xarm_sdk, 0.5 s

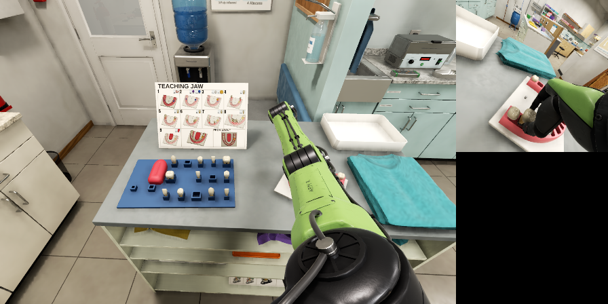R 369 -670 80, 2 -4 -100, -94 -33 -1, 15, tips 15 25 124, 15 66 126, 7 44 69, -10 41 61. Base. Head -42 42. Camera 112 -56 661, 55 -50 -67, -67 -74 0
arm.set_servo_cartesian([368.8, -669.6, 79.6, -179.6, -2.5, -70.7])
arm.set_gripper_position(132)
arm.move_thumb(15.1, 24.8, 124.4)
arm.move_index(15.3, 65.8, 125.8)
arm.move_middle(6.8, 43.6, 68.5)
arm.move_ring(-10.2, 41.5, 60.8)
base.move(0.0, 0.0, 0.0)
head.move(-41.9, 42.0)

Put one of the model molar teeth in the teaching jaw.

arm.set_servo_cartesian([369.3, -669.3, 56.7, -179.3, -3.3, -70.7])
arm.set_gripper_position(5)
arm.move_thumb(14.9, 30.3, 123.4)
arm.move_index(15.9, 60.2, 124.7)
arm.move_middle(6.7, 43.6, 68.4)
arm.move_ring(-10.2, 41.5, 61.4)
